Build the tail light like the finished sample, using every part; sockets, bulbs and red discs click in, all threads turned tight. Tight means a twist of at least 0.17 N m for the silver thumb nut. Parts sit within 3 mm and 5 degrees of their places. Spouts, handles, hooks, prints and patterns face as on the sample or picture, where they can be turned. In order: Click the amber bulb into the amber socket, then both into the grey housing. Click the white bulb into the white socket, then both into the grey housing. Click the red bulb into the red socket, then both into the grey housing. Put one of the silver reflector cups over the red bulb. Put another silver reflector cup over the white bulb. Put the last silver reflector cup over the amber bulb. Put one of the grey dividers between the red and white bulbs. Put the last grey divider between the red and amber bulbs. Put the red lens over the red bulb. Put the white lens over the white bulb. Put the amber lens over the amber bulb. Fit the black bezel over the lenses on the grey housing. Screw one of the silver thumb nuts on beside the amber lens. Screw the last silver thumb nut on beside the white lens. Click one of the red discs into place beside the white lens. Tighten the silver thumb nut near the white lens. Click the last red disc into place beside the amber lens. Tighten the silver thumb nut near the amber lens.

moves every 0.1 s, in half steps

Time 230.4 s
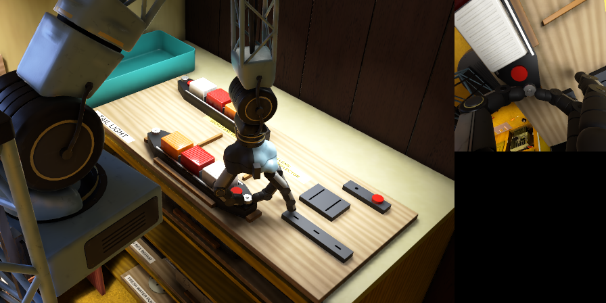C537 R518695461503600501598497520017t500478657i530594676m500518659r470595676e502511450

hold
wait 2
Rt500509496m500485493
R500498500t500502499m500497499
Rt500499500m500500501
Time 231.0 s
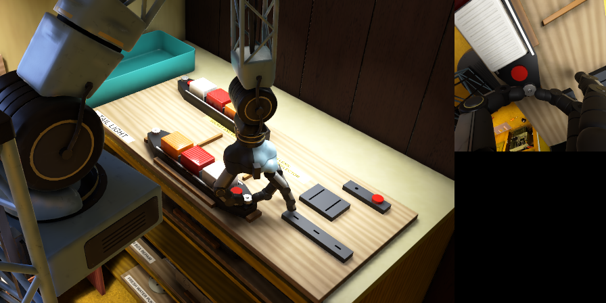C537 R518695461503600501598496520017t500478657i530594676m500518659r470595676e502511450

Rm500501500
Rt500499500
Rt500499499m500501499
R500500500t500496499m500504499
R500496500t500491500i500513493m500510500r500513493
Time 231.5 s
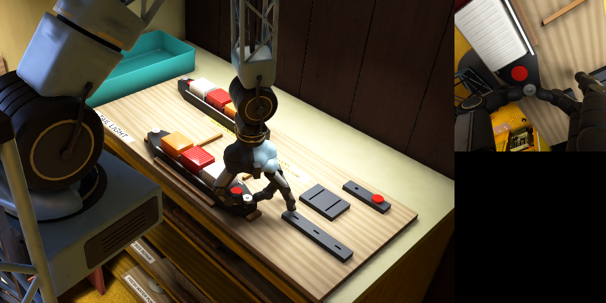C537 R518695461503600501598497520024t500474657i530595676m500522659r470595676e502511450

R500484500i500520489r500520489
R504472501t500499501m500502501r500520488
R522464503500498500500t500501501i500514491m500500501r500517488
R549466505500494500500i500512491r500511491
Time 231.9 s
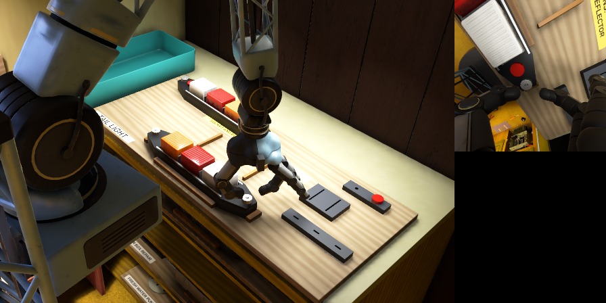C537 R521689461503600501598497521033t500471657i530616664m500527660r470619662e497507449

R583474510500492500500r500508494
R607484513498490499500i500506495
R619492515498488499500
R623496516498488499500
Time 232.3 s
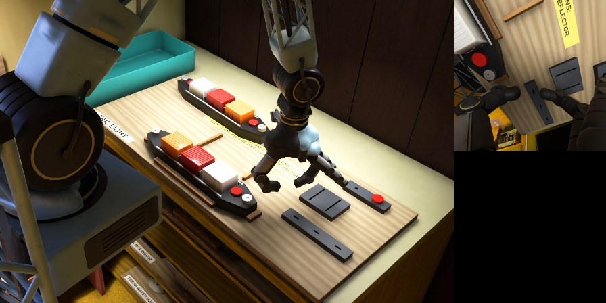C537 R540686464503600501596497527033t500471658i530624658m500527660r470625657e500509448

R626498513500488500500
R625502515500486500500
R624508514501486498500
R623512516501486498500
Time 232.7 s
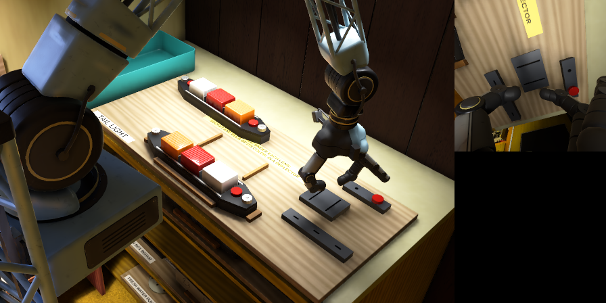C537 R566687467502600501593498536033t500471658i530624657m500527660r470624657e511517448

R619514515501488498500
R615518514501490498500
R599518513501492498500
R579514510501492498500
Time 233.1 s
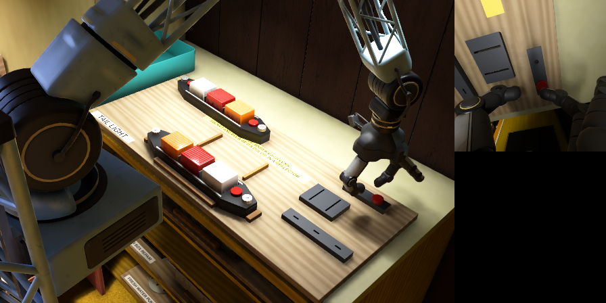C537 R589690470502600501590498544033t500471658i530624657m500527660r470624657e522528448

R553508506
R532506504
R514502502
hold
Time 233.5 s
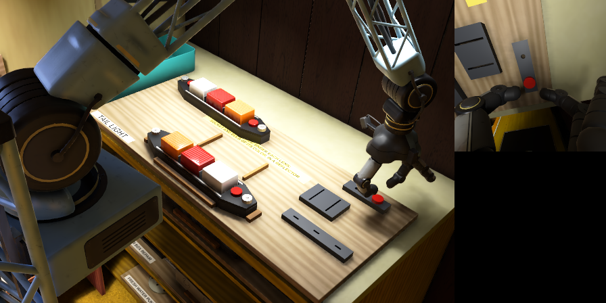C537 R597692472502600501589498546033t500471658i530624657m500527660r470624657e526533448

hold
hold
R498506499
R499514497501500498500
